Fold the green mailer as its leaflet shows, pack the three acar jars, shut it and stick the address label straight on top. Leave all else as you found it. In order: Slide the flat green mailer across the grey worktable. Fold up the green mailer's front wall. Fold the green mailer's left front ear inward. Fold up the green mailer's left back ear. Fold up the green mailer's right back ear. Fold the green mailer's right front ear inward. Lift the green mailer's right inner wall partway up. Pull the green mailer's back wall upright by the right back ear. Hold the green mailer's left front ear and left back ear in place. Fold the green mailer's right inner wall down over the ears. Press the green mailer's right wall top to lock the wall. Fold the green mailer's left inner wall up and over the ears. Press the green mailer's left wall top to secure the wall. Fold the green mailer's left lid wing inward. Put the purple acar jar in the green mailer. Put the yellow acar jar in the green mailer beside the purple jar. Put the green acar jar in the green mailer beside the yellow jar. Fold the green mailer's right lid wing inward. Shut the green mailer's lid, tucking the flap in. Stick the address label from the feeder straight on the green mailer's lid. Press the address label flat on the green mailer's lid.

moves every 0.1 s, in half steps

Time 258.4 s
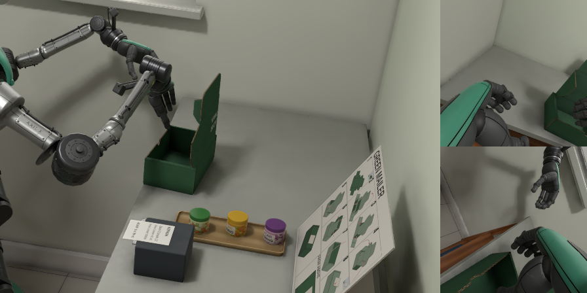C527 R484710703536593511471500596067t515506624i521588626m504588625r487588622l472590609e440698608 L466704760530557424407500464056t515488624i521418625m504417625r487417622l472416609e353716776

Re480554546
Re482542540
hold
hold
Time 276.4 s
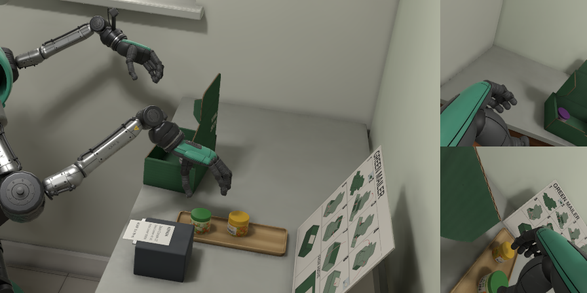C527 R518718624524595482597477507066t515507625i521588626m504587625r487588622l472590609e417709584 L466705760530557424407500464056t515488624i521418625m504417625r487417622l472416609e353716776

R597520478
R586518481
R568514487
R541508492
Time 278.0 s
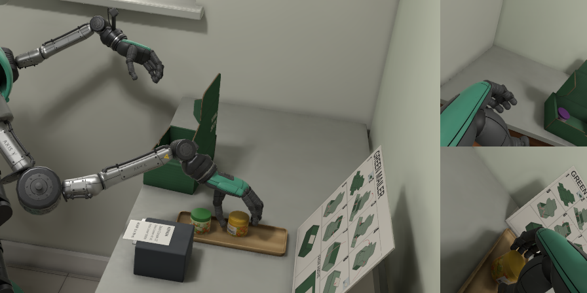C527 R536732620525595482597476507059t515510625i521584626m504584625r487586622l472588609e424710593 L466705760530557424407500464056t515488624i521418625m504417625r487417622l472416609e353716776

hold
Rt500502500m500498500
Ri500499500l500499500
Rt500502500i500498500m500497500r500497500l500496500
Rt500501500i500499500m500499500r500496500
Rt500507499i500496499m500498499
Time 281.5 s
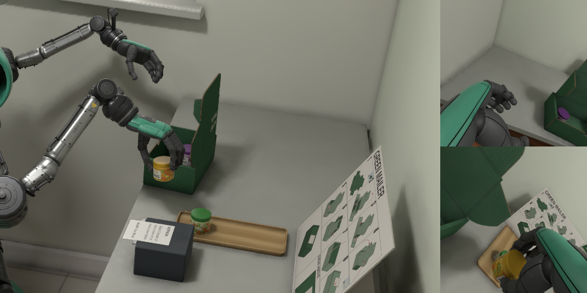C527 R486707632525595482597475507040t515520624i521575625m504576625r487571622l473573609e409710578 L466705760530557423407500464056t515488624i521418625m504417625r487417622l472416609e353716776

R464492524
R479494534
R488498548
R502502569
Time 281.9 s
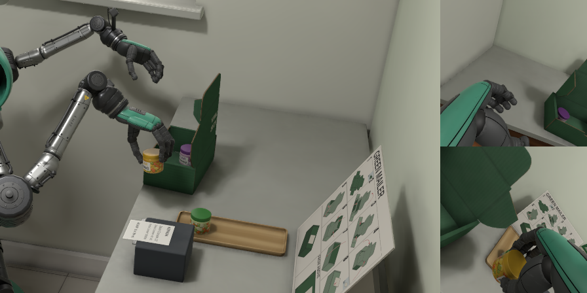C527 R481706639525595482597476507040t515520624i521575625m504576625r487571622l473573609e413711582 L466704760530557424407500464056t515488624i521418625m504417625r487417622l472416609e353716776

R513504587
R521504602
R525504610
R524504614
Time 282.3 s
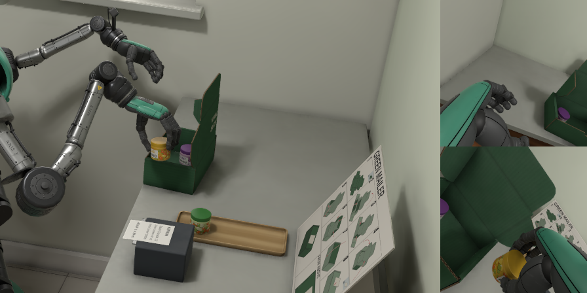C527 R485707659524595481597477507040t515520624i521575625m504576625r487571622l473573609e426712598 L466705760530557424407500464056t515488624i521418625m504417625r487417622l472416609e353716776

R523504612
R523506600
R523506585
R523506566
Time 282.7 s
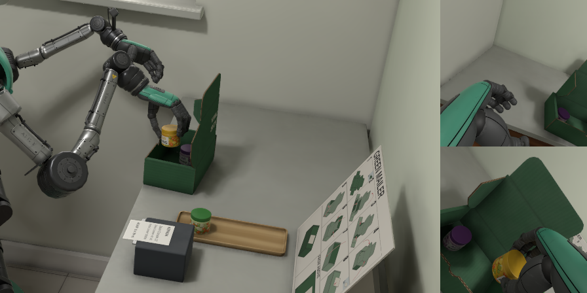C527 R490708680524595481597477506040t515520624i521575625m504576625r487571622l473573609e433712618 L466705760530557424407500464056t515488624i521418625m504417625r487417622l472416609e353716776

R526504553
R536506544e514486533
R541506535
R529504519
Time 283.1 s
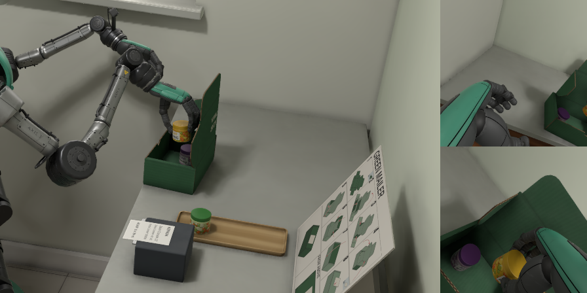C527 R497709689524595481597477506040t515520624i521575625m504576625r487571622l473573609e436709626 L466705760530557424407500464056t515488624i521418625m504417625r487417622l472416609e353716776

R510502506501498498500
hold
hold
hold
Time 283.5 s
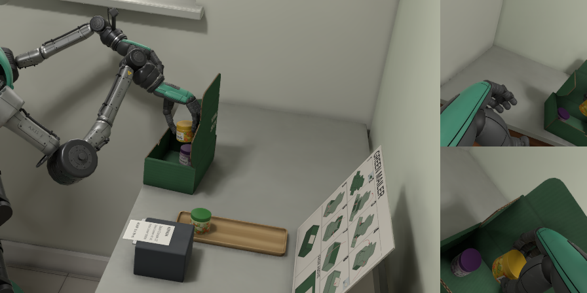C527 R499710690525595482597476507040t515520624i521575625m504576625r487571622l473573609e436709627 L466704760530557424407500464056t515488624i521418625m504417625r487417622l472416609e353716776

R500498500
R500516500
R500546500
R497570500
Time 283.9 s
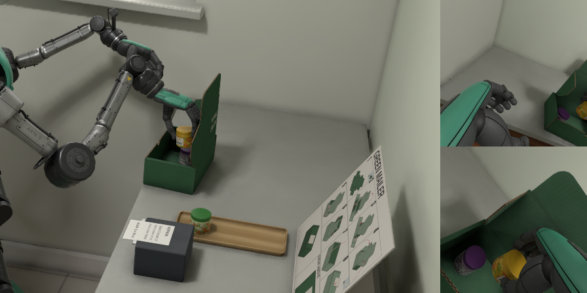C527 R499716690525595482597476507040t515520624i521575625m504576625r487571622l473573609e434711626 L466705760530557424407500464056t515488624i521418625m504417625r487417622l472416609e353716776

R497574500
R500566500
R500556500
R498540499
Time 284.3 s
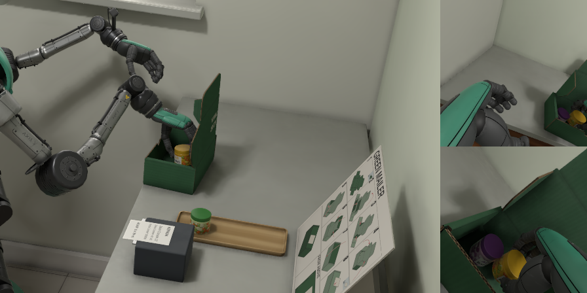C527 R499729690525595482597476507040t515520624i521575625m504576625r487571622l473573609e430715623 L466705760530557424407500464056t515488624i521418625m504417625r487417622l472416609e353716776

R498526499
R500516500
R500512500
R500508500t501508499i500495500m500498500
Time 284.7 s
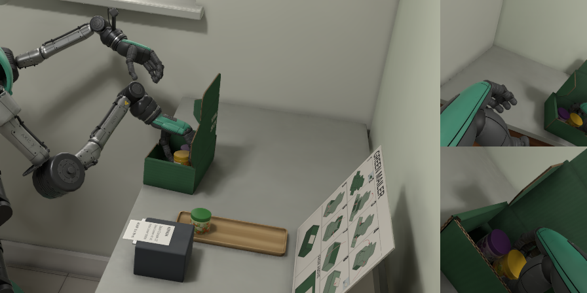C527 R499733690525595482597476507040t515520624i521575625m504576625r487571622l473573609e429717622 L466705760530557424407500464056t515488624i521418625m504417625r487417622l472416609e353716776

R498504499t501500500i500499500m500499500
Rt500499500i500501500m500501500r500501500l500501500
Rt500499500i500502500m500502500r500502500l500502500
Rt500498500i500502500m500502500r500503500l500503500
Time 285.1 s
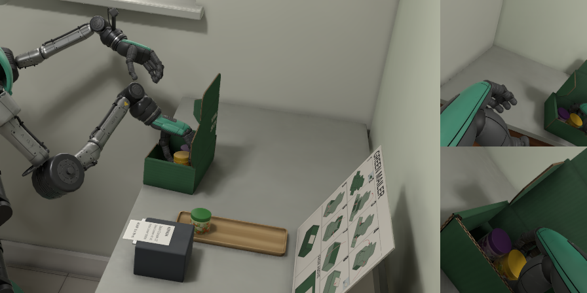C527 R499733690525595482597476507044t515518625i521577626m504578626r487572622l473574609e429717622 L466705760530557424407500464056t515488624i521418625m504417625r487417622l472416609e353716776

Rt500497500i500503500m500503500r500504500l500504500
hold
Ri500501500
Ri500499500
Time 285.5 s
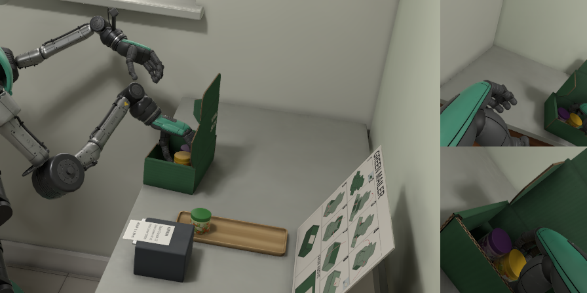C527 R499733690525595482597476507049t515516625i521580625m504580626r487576622l473577609e429717622 L466705760530557424407500464056t515488624i521418625m504417625r487417622l472416609e353716776

hold
Rt500494500i500503500m500504500r500508500l500507500
Rt500495500
Rl500506500
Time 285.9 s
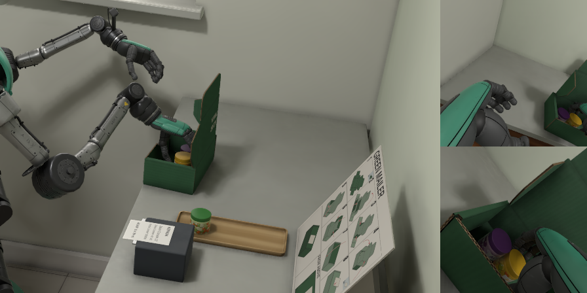C527 R499733690525595482597476507057t515511625i521582625m503584626r487583622l473584609e429717622 L466705760530557424407500464056t515488624i521418625m504417625r487417622l472416609e353716776

Rm500499500
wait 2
R500460500t500499500i500501500m501501500r500501500e515484504
R500422500t500498500i500503500m501502500r500502500l500502500e525474511
R500412500e527472515
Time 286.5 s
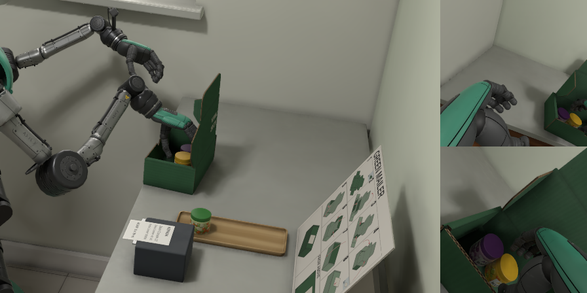C527 R499725690525595482597476507059t515510625i521583625m504584626r487584622l473586609e431714623 L466704760530557424407500464056t515488624i521418625m504417625r487417622l472416609e353716776

R494432498
R471454481
R446474465
R440488457
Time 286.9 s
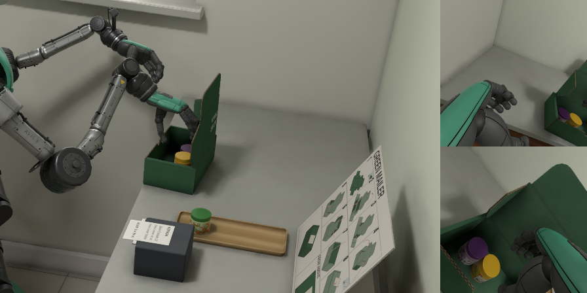C527 R493715687525595482597476507061t515509625i521585625m504584626r487585622l473588609e432713621 L466705760529557423407500464056t515488624i521418625m504417625r487417622l472416609e353716776

R452492457t500499500m500501500
R465496457
R475498452r500501500
R486500436
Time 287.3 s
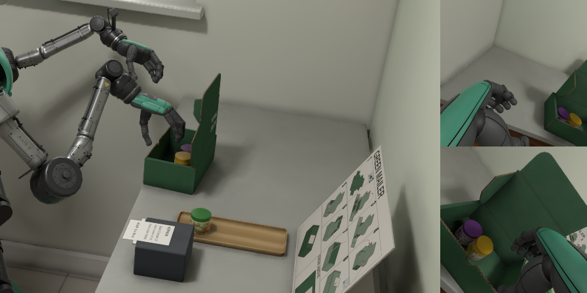C527 R485714678525595482597476507062t515509625i521585625m504585626r487585622l473588609e429715613 L466705760530557423407500464056t515488624i521418625m504417625r487417622l472416609e353716776

R495502420t500499500i500501500m500501500l500501500e479494422
R499502402e469486406
R501504391t500499500i500501500r500501500e459480397
R503504385500502500500e447474392
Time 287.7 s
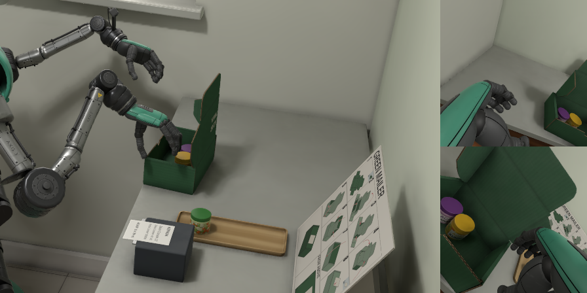C527 R484715659525595482597476507063t515508625i521586625m504586626r487586622l473589609e422713594 L466704760530557423407500464056t515488624i521418625m504417625r487417622l472416609e353716776

R502504386t500499500i500501500m500501500r500501500l500501500
R501500396
R501502406
R505502423
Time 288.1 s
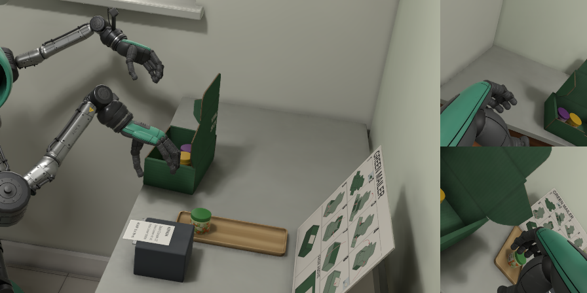C527 R484715637525595482597476507065t515507625i521587625m504587626r487587622l473590609e409706575 L466704760530557423407500464056t515488624i521418625m504417625r487417622l472416609e353716776

R510504438t500499500i500501500r500501500
R517504452
R525506461
R538508467
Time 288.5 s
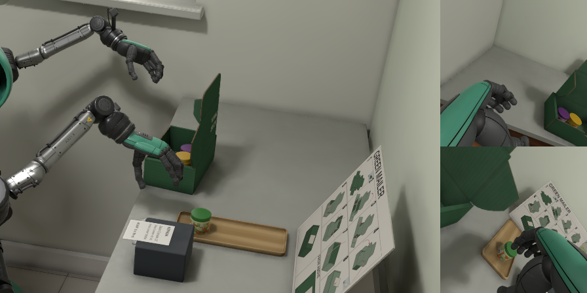C527 R488716627525595482597476507066t515507625i521587625m504587626r487588622l473590609e402704570 L466705760530557423407500464056t515488624i521418625m504417625r487417622l472416609e353716776

R553512471
R574516474
R590518477500500500500
R588516480
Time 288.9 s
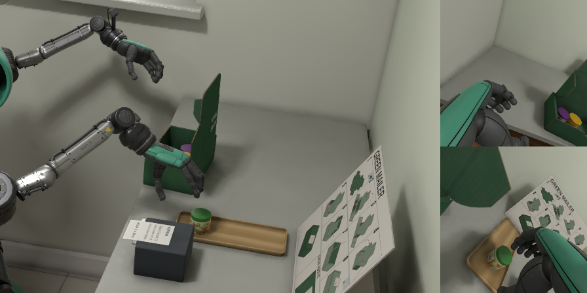C527 R502719621524595482597476507066t515506625i521587625m504587626r487588622l473590609e407703571 L466704760530557424407500464056t515488624i521418625m504417625r487417622l472416609e353716776

R574514484
R542508491
R515502497
hold
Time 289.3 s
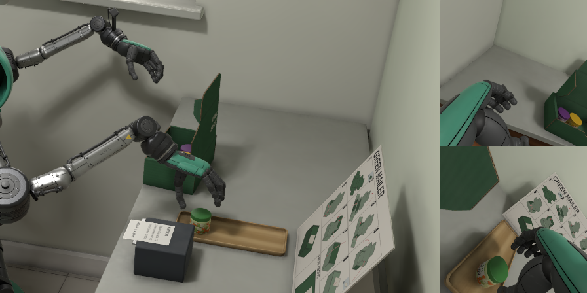C527 R512721619524595482597476507066t515506625i521587625m504587626r487588622l473590609e412703574 L466705760530557424407500464056t515488624i521418625m504417625r487417622l472416609e353716776

hold
R504524501r500499500l500499500
R510546503t501504500i500498500m500499500r500498500l500498500
R507558504t500501500
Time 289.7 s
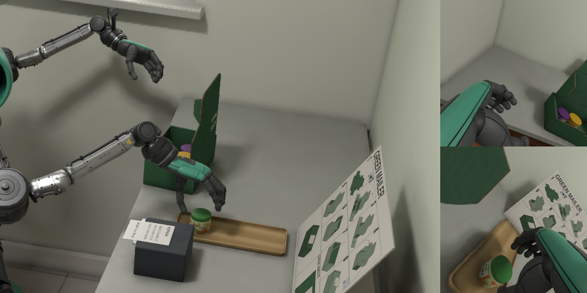C527 R513726619525595482597476507065t515507625i521587625m504587626r487587622l473588609e411705575 L466705760530557424407500464056t515488624i521418625m504417625r487417622l472416609e353716776

R503548500t500504500i500498500m500498500e492510504
R498530499t500500499m500499500e494502498
Rt500499500
Rt500499500
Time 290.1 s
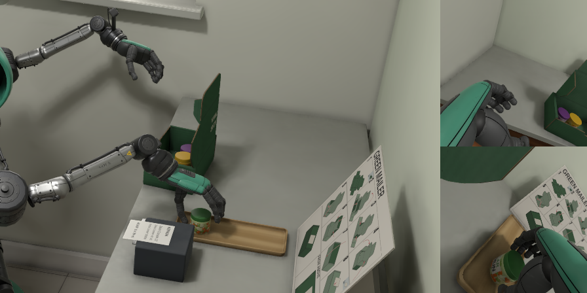C527 R514732619525595482597476507062t515509624i521585625m504585626r487586622l473588609e410706575 L466705760530557424407500464056t515488624i521418625m504417625r487417622l472416609e353716776

Rt500503500i500497500m500497500r500497500l500497500
Ri500499500m500499500r500496500
R500500500t501509500i500496500m500498499
Rt500502500i500499500
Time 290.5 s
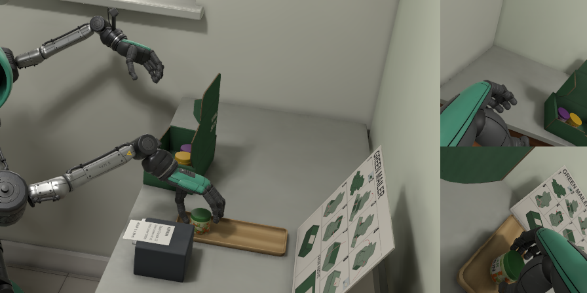C527 R514732619525595482597476507053t515514624i521582625m504583625r487582622l473585609e410706575 L466705760530557424407500464056t515488624i521418625m504417625r487417622l472416609e353716776

Rt500506500i500496500m500497500r500496500l500496500
Rt499500500m500496500
Rt500504500m500499500
Rt501511499i500494500m500497500
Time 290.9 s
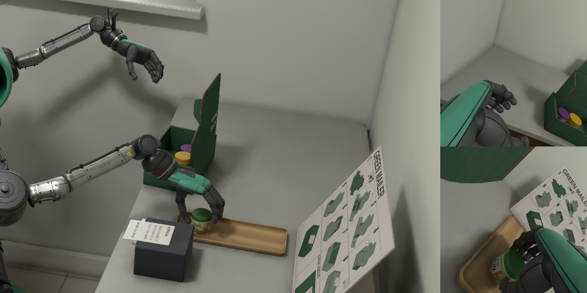C527 R514733619525595482597476507047t515517624i521579626m504580625r487579622l473581609e410706575 L466705760530557424407500464056t515488624i521418625m504417625r487417622l472416609e353716776

Rt500501500i500497500r500497500l499497500
Rt500497500i499500500m499495500
Rt500504499i499496499m499500500r500495500l500495500
Rt501514498i500494499m500500499
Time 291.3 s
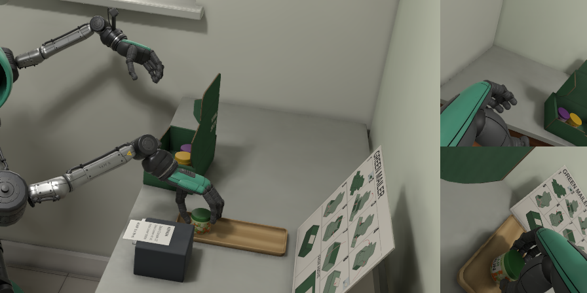C527 R514732619525595482597476507045t515518624i521577625m504578625r487575622l473576609e410706575 L466705760530557424407500464056t515488624i521418625m504417625r487417622l472416609e353716776

Rt501520497i500491499m500499500
Rt501516497m500496499
Rt501515497i500489499m500494499r500499500l500499500
Ri500488498m501493499r500498500l500498500
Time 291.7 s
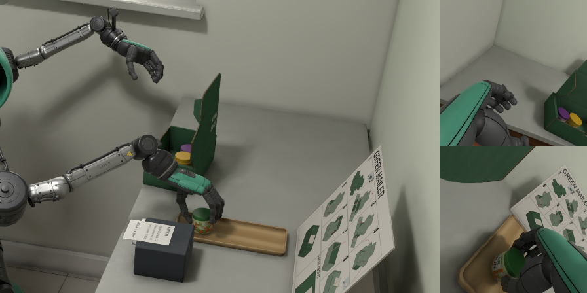C527 R514733619525595482597476507041t515522624i521578625m504578625r487573622l473575609e410706575 L466705760530557424407500464056t515488624i521418625m504417625r487417622l472416609e353716776

Rt501515497
Rm500495499
hold
R500494500
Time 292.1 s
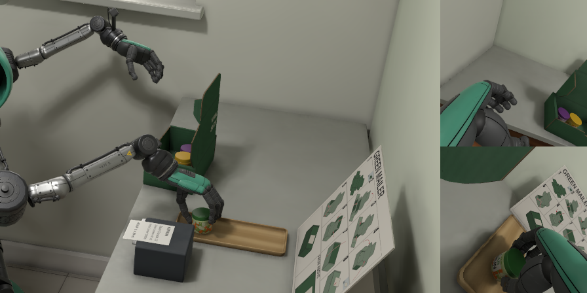C527 R514732619525595482597476507040t515522624i522577625m504576625r487571622l473574609e410706575 L466705760530557424407500464056t515488624i521418625m504417625r487417622l472416609e353716776

R500464500
R500430500
R500420500t502516496m500497499
R492432504
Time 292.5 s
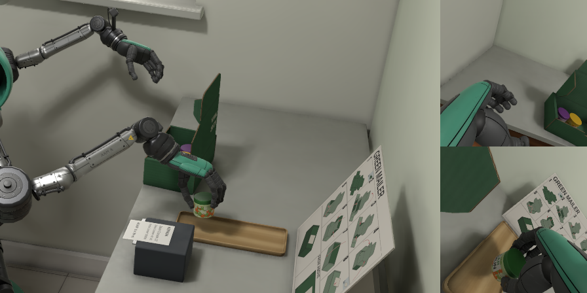C527 R513720619525595482597476507040t515522624i522577625m504576625r487571622l473573609e413703574 L466705760530557424407500464056t515488624i521418625m504417625r487417622l472416609e353716776

R457454511
R419468518
R405480519
R414480519500502500500
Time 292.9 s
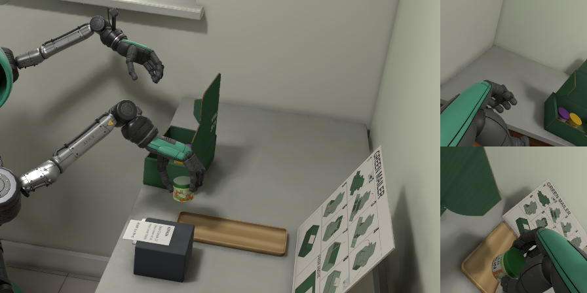C527 R498714623526595482597475507040t515522624i522577625m503576625r487571622l473573609e408702571 L466704760529557423407500464056t515488624i521418625m504417625r487417622l472416609e353716776

R432486521
R447490526
R460490529499502502500
R466492537
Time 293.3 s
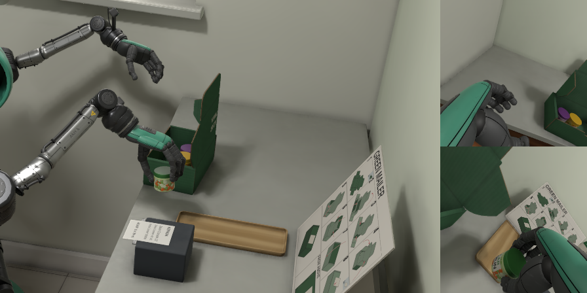C527 R488711628525595481597475506040t515522624i522577625m503576625r487571622l473573609e405703570 L466705760529557424407500464056t515488624i521418625m504417625r487417622l472416609e353716776

R475490552500502503500
R480490570502504501500t503516496i498489498
R486490591500504500500
R486490606500504500500
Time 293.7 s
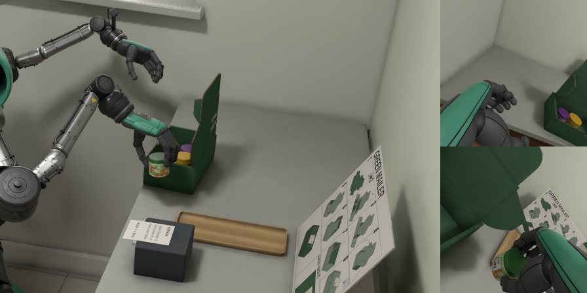C527 R484710643524595481597476503040t516522624i520577625m503576625r487571622l473573609e416704578 L466705760530557424407500464056t515488624i521418625m504417625r487417622l472416609e353716776

R486488606500504500500
R485488598
R492492580502502501500
R498494564
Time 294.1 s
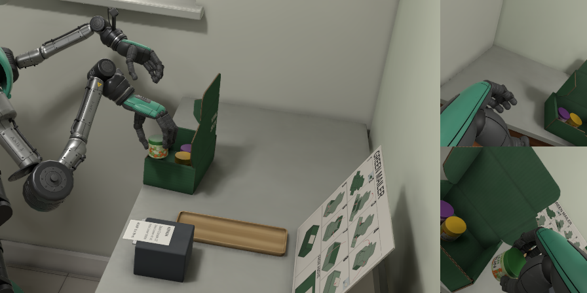C527 R482708662523595480597476500040t516522624i520577625m503576625r487571622l473573609e428710598 L466705760530557424407500464056t515488624i521418625m504417625r487417622l472416609e353716776

R507496553500502500500
R517500548
R531504544
R543506542501502498500t500515497i500488499m501497500
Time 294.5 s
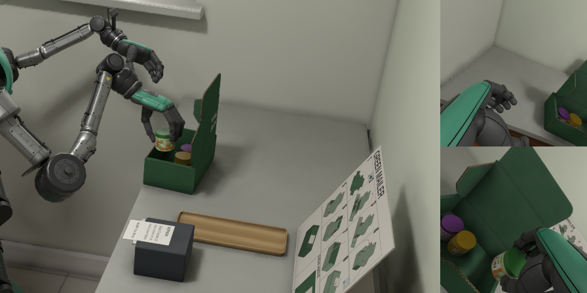C527 R487708672523595480597476499040t516522624i520577625m503576625r487571622l473573609e432710609 L466705760530557424407500464056t515488624i521418625m504417625r487417622l472416609e353716776

R551506538
R553508537e518486534
R534504521e513488519
hold
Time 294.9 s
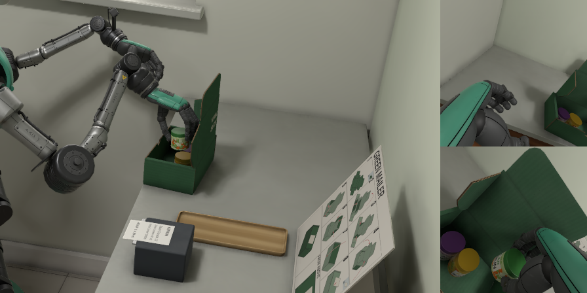C527 R496710678523595480597476498040t515522624i521577626m504576625r487571622l473573609e436708616 L466705760529557424407500464056t515488624i521418625m504417625r487417622l472416609e353716776

R501498498
hold
R500504500
R500532500
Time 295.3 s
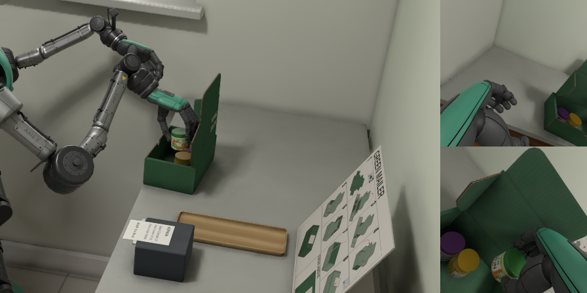C527 R496710678523595480597476498040t515522624i521577626m504576625r487571622l473573609e436708615 L466705760530557424407500464056t515488624i521418625m504417625r487417622l472416609e353716776

R500562500
R498574499
R498570499
R497560500
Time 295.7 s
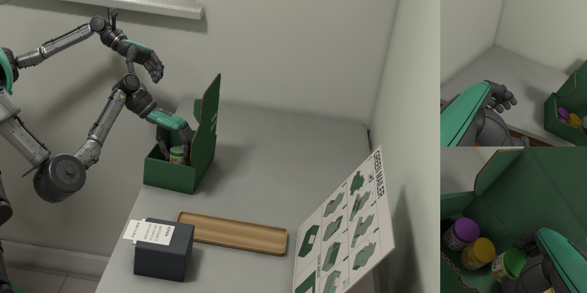C527 R496725678523595480597476498040t515522624i521577626m504576625r487571622l473573609e431713613 L466705760530557424407500464056t515488624i521418625m504417625r487417622l472416609e353716776

R500550500
R500534500
R500520500
R497512500
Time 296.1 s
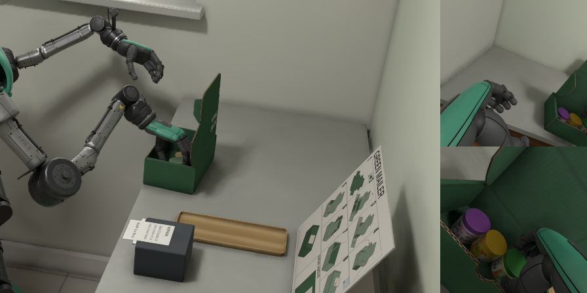C527 R496732678523595480597476498040t515522624i521577626m504576625r487571622l473573609e429715612 L466705760530557424407500464056t515488624i521418625m504417625r487417622l472416609e353716776

R498510499t501512498i500492499
R500506500t500504500i500497500m500499500
R500502500t500499500i500501500m500501500r500501500l500501500
Rt500499500m500502500r500502500l500502500
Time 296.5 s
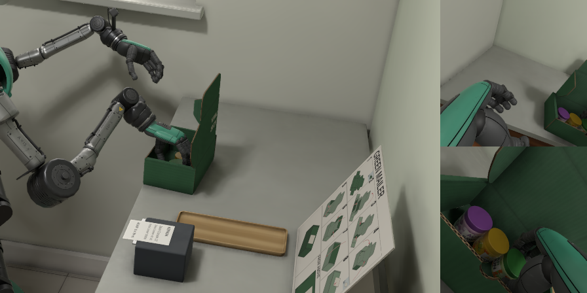C527 R496733678523595480597476498043t515520625i521578626m504577626r487572622l473574609e428715611 L466705760530557424407500464056t515488624i521418625m504417625r487417622l472416609e353716776

Rt500499500i500502500m500502500r500503500l500503500
Rt501498500i500502500m500503500r500503500l500503500
Rt501497500i500503500m500503500r500503500l500503500
hold
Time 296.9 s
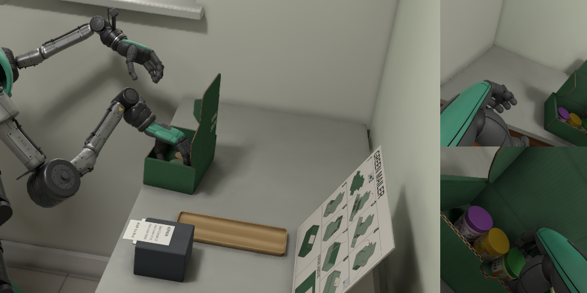C527 R496733678523595480597476498049t515517625i521581626m504581626r487576622l473578609e428715611 L466705760530557424407500464056t515488624i521418625m504417625r487417622l472416609e353716776

Rm500502500r500502500l500502500
Rt500494500i500502500m500504500r500508500l500505500
hold
Rm500501500l500504500
